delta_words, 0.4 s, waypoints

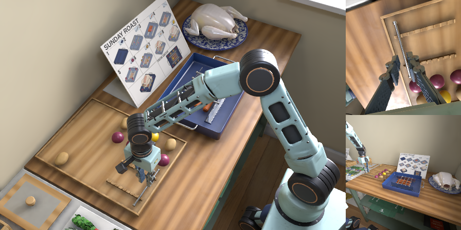R -94 1067 589, 0 100 0, -86 0 50, 19. Base. Camera 1148, 0 78 63, 100 0 0

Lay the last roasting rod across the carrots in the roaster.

R down 44 tipaway 0 B500500500
